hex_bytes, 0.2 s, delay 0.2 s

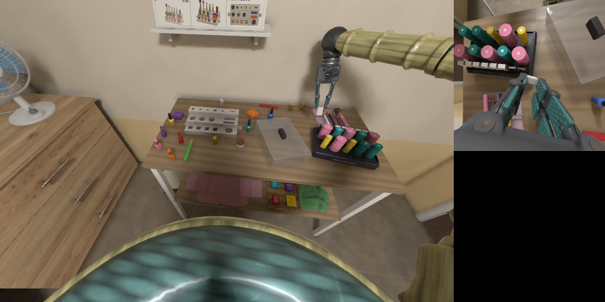R 422 425 631, 6 93 -37, -87 23 44, 21. Camera 583, 0 77 64, 100 0 0

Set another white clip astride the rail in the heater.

8297418C481080D7BAE42
